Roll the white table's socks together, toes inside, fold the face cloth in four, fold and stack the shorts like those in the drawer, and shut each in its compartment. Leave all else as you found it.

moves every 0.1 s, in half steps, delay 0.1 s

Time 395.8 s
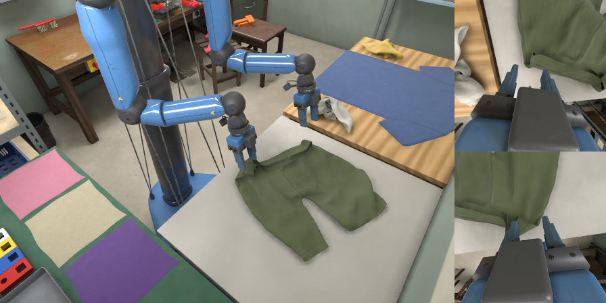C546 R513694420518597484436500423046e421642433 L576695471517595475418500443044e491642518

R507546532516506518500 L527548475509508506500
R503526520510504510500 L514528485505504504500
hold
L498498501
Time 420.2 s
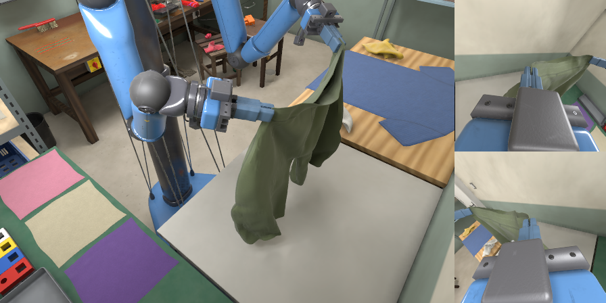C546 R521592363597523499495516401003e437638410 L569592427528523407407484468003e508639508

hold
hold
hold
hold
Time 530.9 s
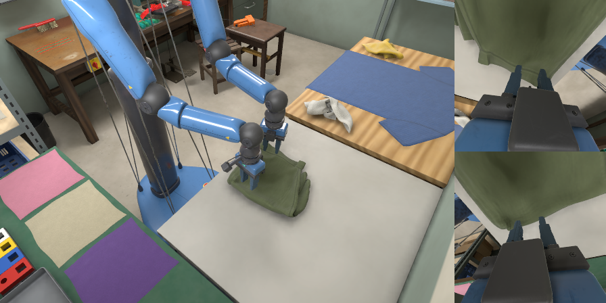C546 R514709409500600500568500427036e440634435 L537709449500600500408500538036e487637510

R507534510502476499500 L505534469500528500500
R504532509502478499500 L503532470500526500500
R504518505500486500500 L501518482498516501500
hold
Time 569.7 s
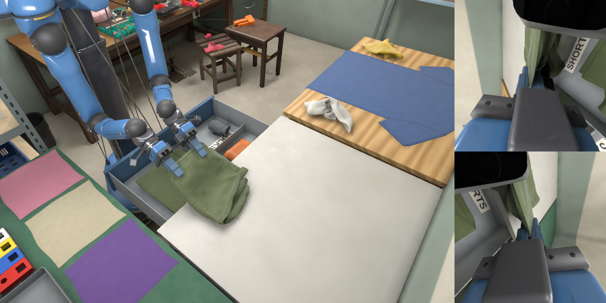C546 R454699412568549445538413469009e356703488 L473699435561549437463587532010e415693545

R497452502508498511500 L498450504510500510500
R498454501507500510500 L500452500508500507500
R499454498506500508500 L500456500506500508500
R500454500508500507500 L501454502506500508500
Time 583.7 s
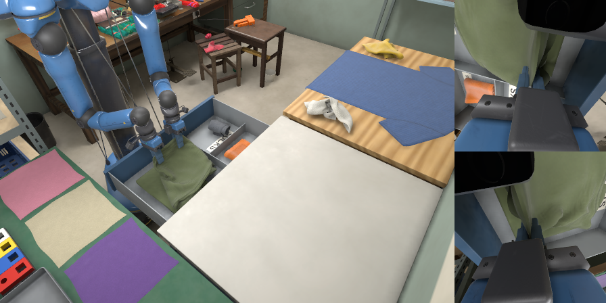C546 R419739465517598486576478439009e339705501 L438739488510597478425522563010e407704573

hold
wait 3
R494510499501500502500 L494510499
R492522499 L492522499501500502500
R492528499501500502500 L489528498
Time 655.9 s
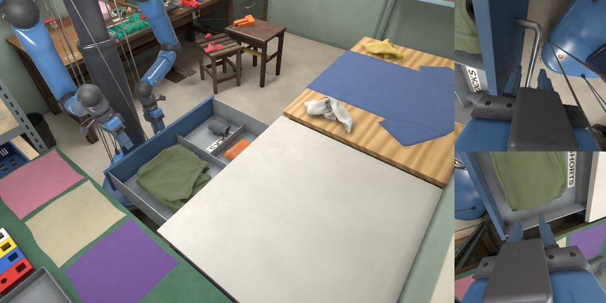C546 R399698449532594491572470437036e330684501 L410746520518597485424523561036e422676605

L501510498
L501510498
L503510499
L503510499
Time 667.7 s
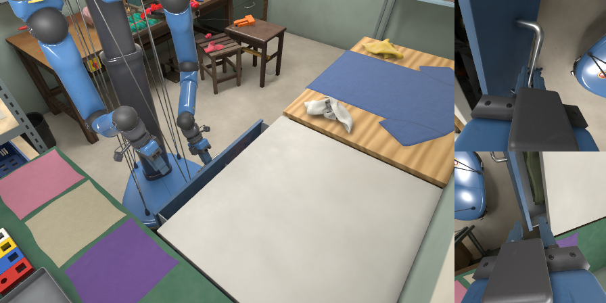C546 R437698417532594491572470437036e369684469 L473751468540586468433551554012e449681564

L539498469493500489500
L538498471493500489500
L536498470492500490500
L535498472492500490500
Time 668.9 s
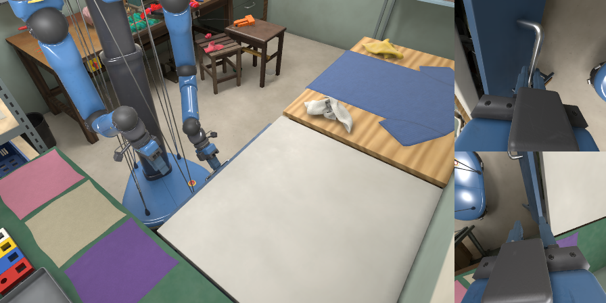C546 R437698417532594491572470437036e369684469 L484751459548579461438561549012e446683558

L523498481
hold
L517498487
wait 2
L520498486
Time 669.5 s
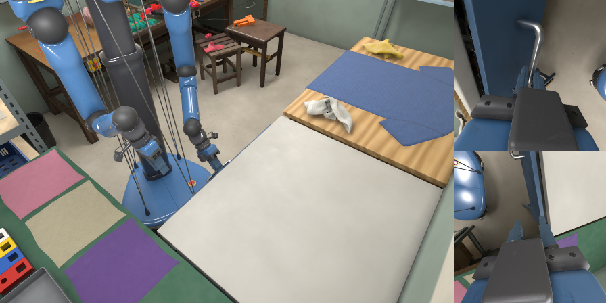C546 R437698417532594491572470437036e369684469 L485751458549578461439563549012e446683557

L522498483
L525498482
L525498482
L525498482
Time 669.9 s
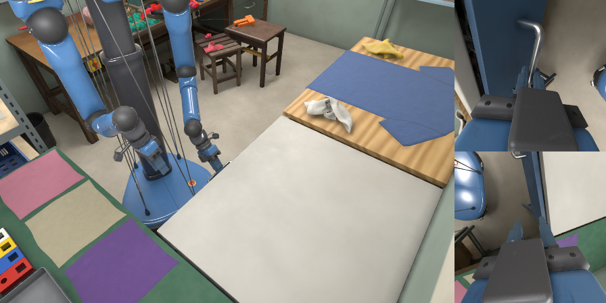C546 R437698417532594491572470437036e369684469 L487751457549578461439563549012e446683556

L523498481
L523498481
L523498481
L522498483
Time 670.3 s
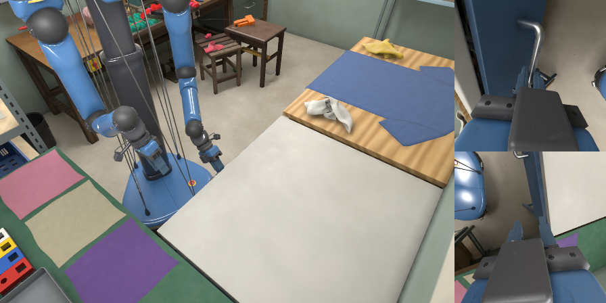C546 R437698417532594491572470437036e369684469 L488751456549578461439563549012e446683555

hold
L518498485
L518498485
L520498486
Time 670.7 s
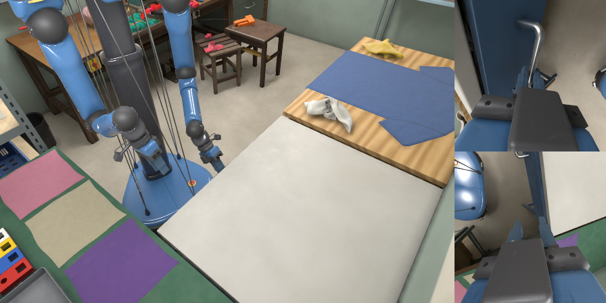C546 R437698417532594491572470437036e369684469 L489751456549578461439563549012e446683554

L521498484
hold
L518498485
L518498485
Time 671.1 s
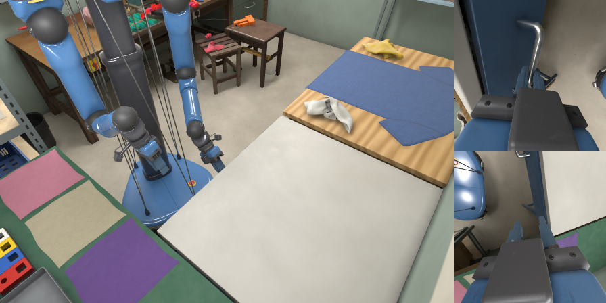C546 R437698417532594491572470437036e369684469 L489751455549578460439563549012e446684554

L521498484
hold
hold
L518498485
L521498484
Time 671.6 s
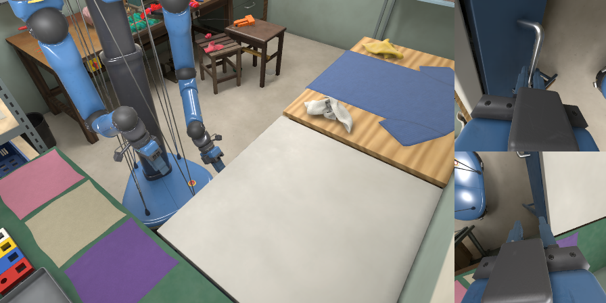C546 R437698417532594491572470437036e369684469 L490751455549578460439563549012e446684553

L521498484
L521498484
L521498484
L521498484
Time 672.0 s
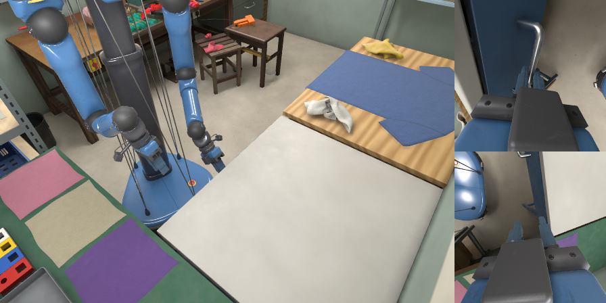C546 R437698417532594491572470437036e369684469 L490751454549578460439563549012e446684553

hold
L521498484
hold
L521498484
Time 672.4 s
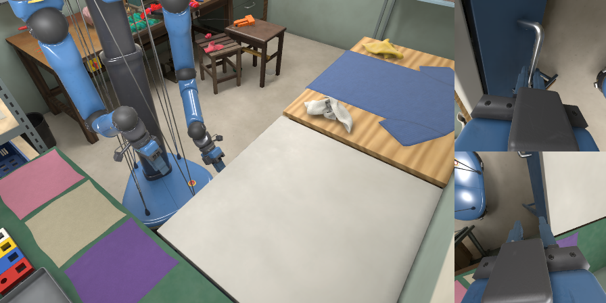C546 R437698417532594491572470437036e369684469 L491751454549578460439563549012e446684552

hold
L519498483
hold
L521496484
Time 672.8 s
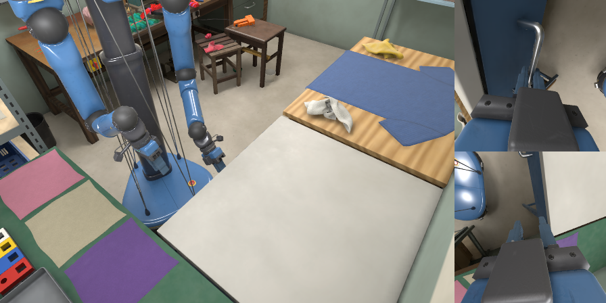C546 R437698417532594491572470437036e369684469 L491751454549578460439563549012e446684551

hold
L521496484
hold
L518496485
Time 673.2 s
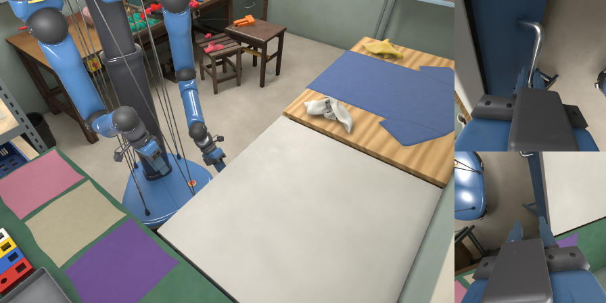C546 R437698417532594491572470437036e369684469 L492751453549578461439563549012e446684551

L521496484
hold
L522496483
hold
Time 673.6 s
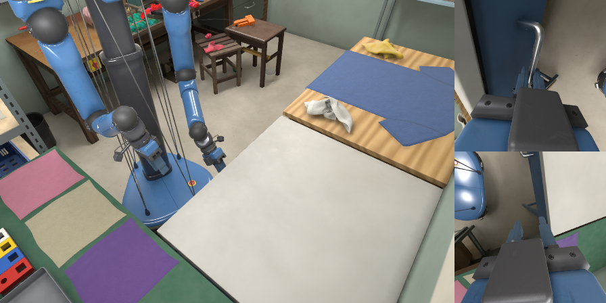C546 R437698417532594491572470437036e369684469 L492751453549578461439563549012e446684551

L523496481
hold
L504502498500500500500
L504500498498500499500
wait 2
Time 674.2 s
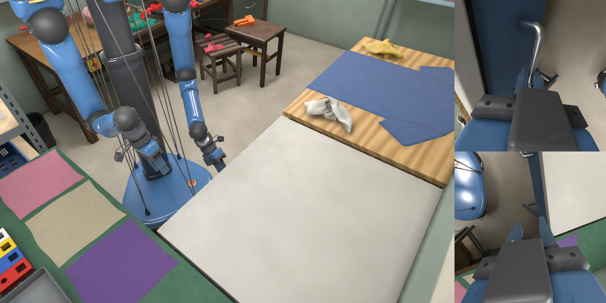C546 R438698417532594491572470437036e369684469 L492751453548578461439562549012e446684551

hold
hold
L503500499500500500500
hold
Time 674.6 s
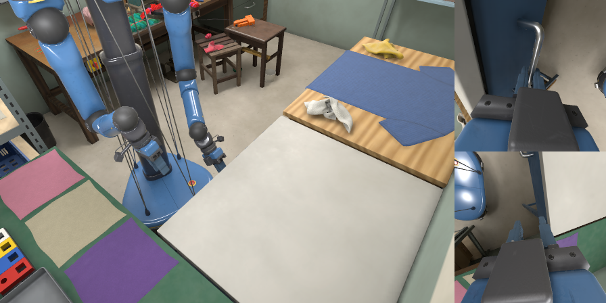C546 R438698417532594491572470437036e369684469 L492751453549578461439562549012e446684551

hold
hold
hold
L500500500
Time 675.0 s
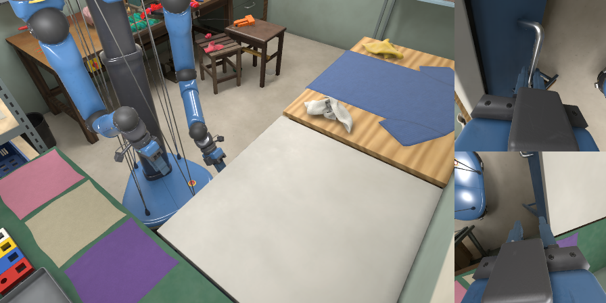C546 R438698417532594491572470437036e369684469 L492751453548578461439562549012e446684551

hold
hold
hold
L500500500500500500524
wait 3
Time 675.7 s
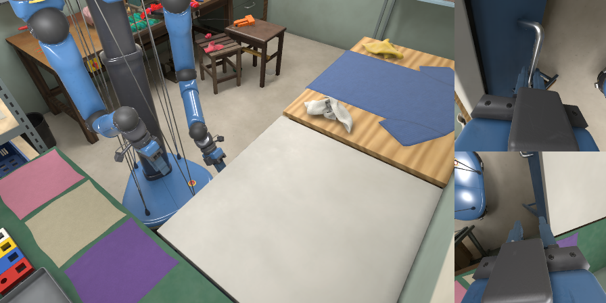C546 R438698417532594491572470437036e369684469 L492751453548578461439562549012e446684551

hold
hold
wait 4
L498494503498500499500
L490480508498500496500
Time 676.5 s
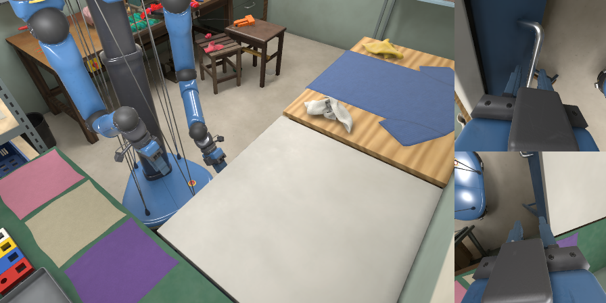C546 R438698417532594491572470437036e369684469 L492751453549578461439563549036e446684552

L484468511
L482466515
L481468517
L479468516
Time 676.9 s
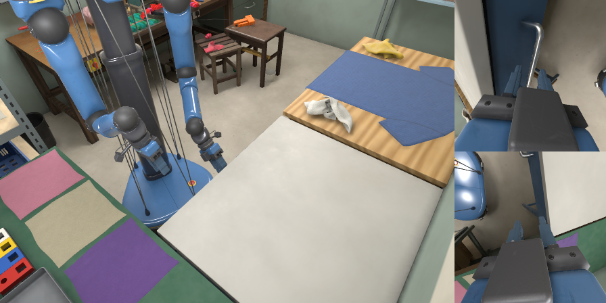C546 R438698417532594491572470437036e369684469 L489746455550577460440564548036e446683556

L482462522
L490446533502500504500
L493432544505500508500
L493426547507500509500
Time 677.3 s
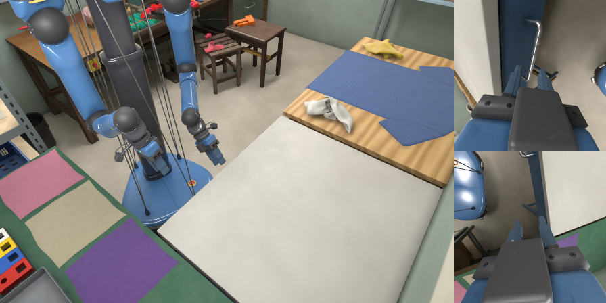C546 R438698417532594491572470437036e369684469 L485736461549578460439563549036e446681563

L496426546508500507500
L496428546508500507500
L496428546507500509500
L496426546506500506500
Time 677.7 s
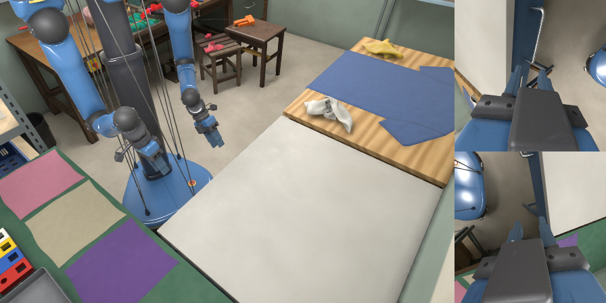C546 R438698417532594491572470437036e369684469 L484720471544583464436556552036e442678570

L496438539504500505500
L497470521
L500492504
hold
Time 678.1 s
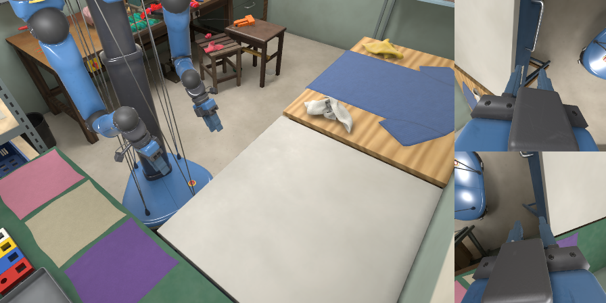C546 R438698417532594491572470437036e369684469 L483707479540585467434552554036e439676574

hold
hold
hold
L500500500
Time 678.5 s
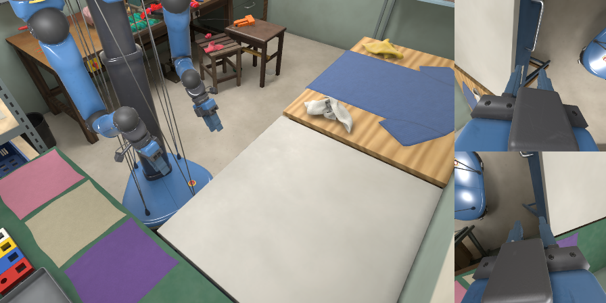C546 R438698417532594491572470437036e369684469 L483707479540585467434552554036e439676574

hold
hold
hold
hold
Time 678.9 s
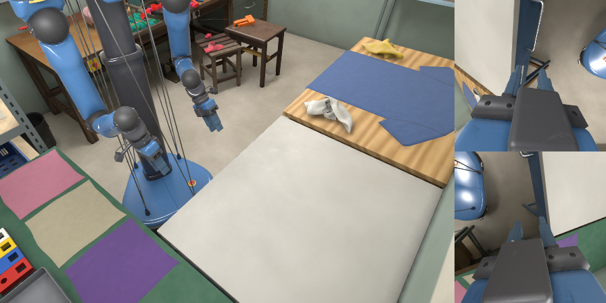C546 R438698417532594491572470437036e369684469 L483707479540585467434552554036e439676574

hold
hold
hold
hold
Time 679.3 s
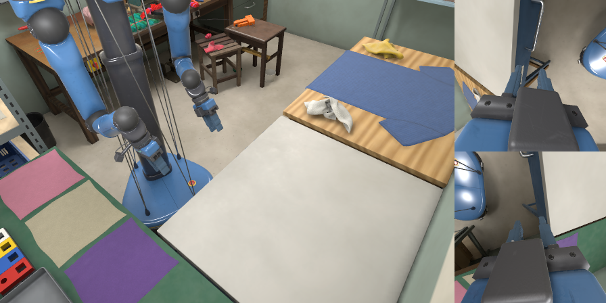C546 R438698417532594491572470437036e369684469 L483707479540585467434552554036e439676574

done
